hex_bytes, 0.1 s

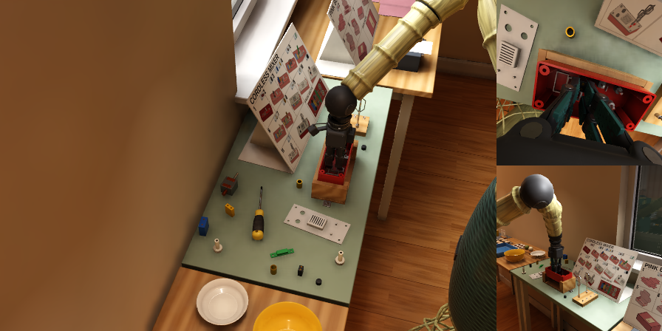R 213 1291 1185, 0 100 0, 29 0 96, 11. Base. Camera 1393, -3 74 67, 100 4 0

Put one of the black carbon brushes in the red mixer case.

8017F681F800800800F07800800800
